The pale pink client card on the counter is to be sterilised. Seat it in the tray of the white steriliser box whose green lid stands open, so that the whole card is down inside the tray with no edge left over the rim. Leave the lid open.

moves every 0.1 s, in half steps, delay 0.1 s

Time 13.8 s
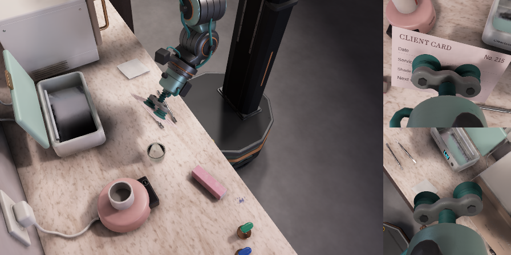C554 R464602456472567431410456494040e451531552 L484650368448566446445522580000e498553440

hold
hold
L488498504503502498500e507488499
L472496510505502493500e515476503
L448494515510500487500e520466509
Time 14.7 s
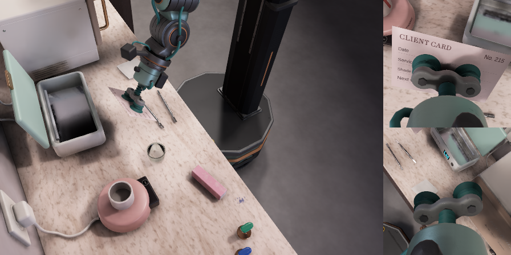C554 R464602456472567431410456494040e451531552 L468648373456578455449520584000e503545441

L422500521523502477500e505506471
L423504522523502477500e490524477
L426508523523504477500
L428512522523504477500
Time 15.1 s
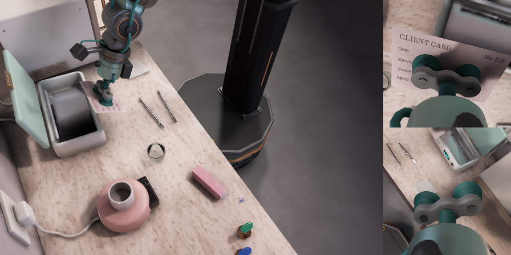C554 R465602456472567431410456494040e451531552 L449648378473592471454514588000e502548434

L429518520523502477500
L434526517524502479500
L440534514522502480500
L453544512521504481500
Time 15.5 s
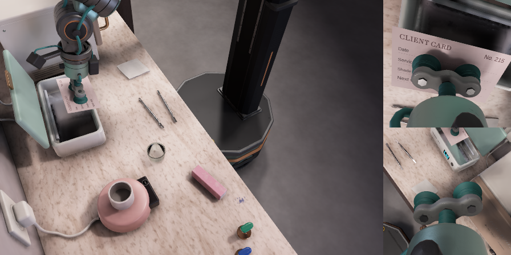C554 R464602456472567431410456494040e451531552 L435652382487598487457507590000e498560427

L467550510519504482500
L484556505511502488500
L496558501
L501556502
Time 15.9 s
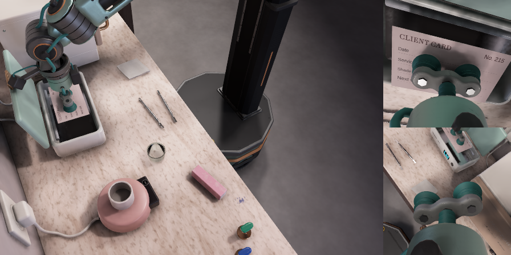C554 R464602456472567431410456494040e451531552 L428663384500600500459500591000e494581419

L501552502
L500544500
L499534498
L500522500
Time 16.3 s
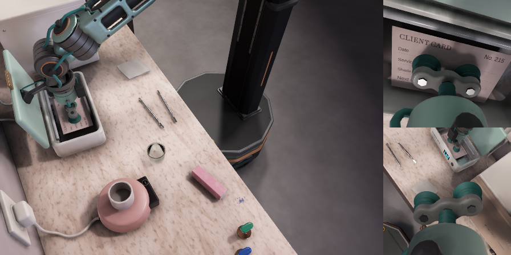C554 R464602456472567431410456494040e451531552 L428674384500600500460500591000e493589419

L500514500
hold
hold
hold
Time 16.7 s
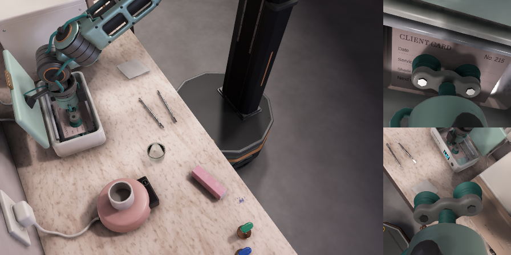C554 R465602457472567431410456494040e451531552 L428677384500600500459500591000e493592418

L500506500500500500530
R499500498
hold
hold
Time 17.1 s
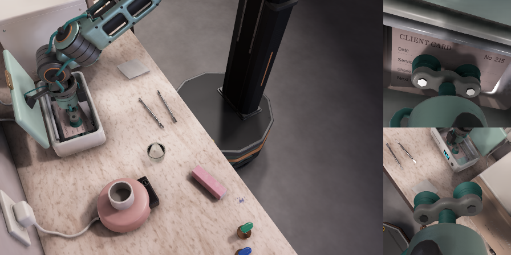C554 R465602456472567431410456494040e451531552 L428678384500600500459500591040e493592418

hold
hold
L500498500
L500494500
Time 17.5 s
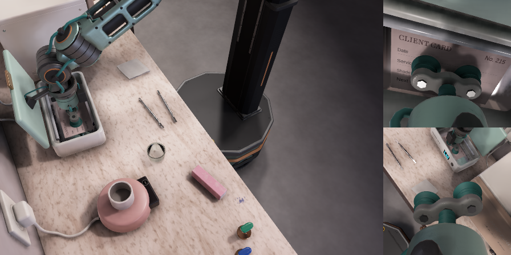C554 R464602456472567431410456494040e451531552 L428678384500600500459500591040e493592418

L500484500
L501458502
L502432503498500501500
L505420503493500513500
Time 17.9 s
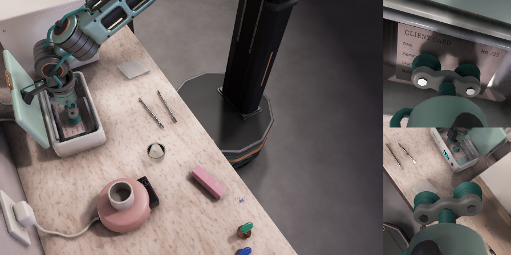C554 R464602456472567431410456494040e451531552 L428671384499600500459500591040e493588419

L509424505487500526500
L516432508485500530500
L522438511484500531500
L530448515484500531500
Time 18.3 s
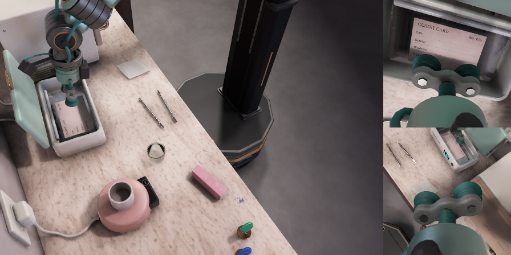C554 R464602456472567431410456494040e451531552 L431654386478597488459501591040e498560427

L538458519484500531500
L542466520484500531500
L545474521484500531500
L546482520482500532500e529454523
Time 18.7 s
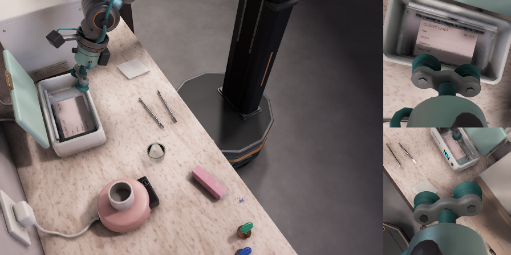C554 R464602456472567431410456494040e451531552 L440646390455586477459503591040e504544437

L546486522482500532500e529464510
L544490524484500531500e520474509
L541492519485500530500
L530494515489500522500
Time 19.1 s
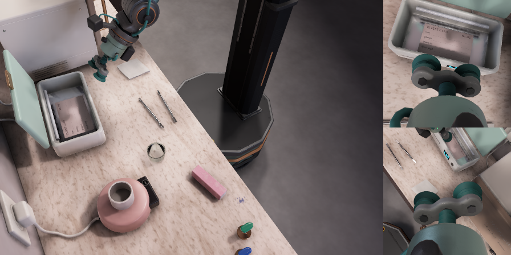C554 R464602456472567431410456494040e451531552 L449644394439572468458505590040e508539439

L519498511493500513500
hold
hold
L500500500
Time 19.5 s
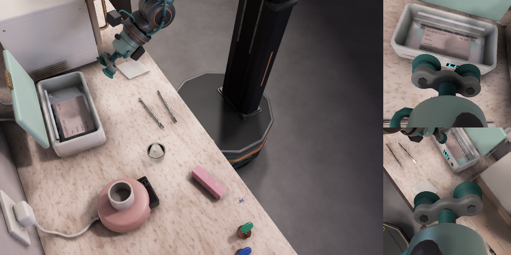C554 R464602456472567431410456494040e451531552 L452643396433565464457505590040e509538440

hold
hold
hold
hold
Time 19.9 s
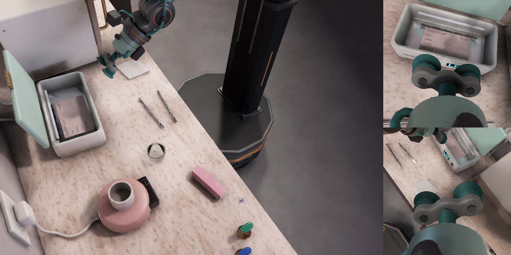C554 R464602456472567431410456494040e451531552 L452643396433565464457505590040e509538440

hold
hold
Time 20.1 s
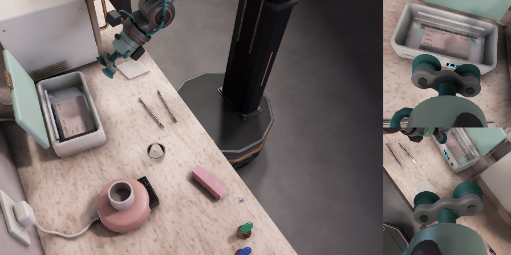C554 R464602456472567431410456494040e451531552 L452644396433565464457505590040e509538440

hold
hold
hold
hold
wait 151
done
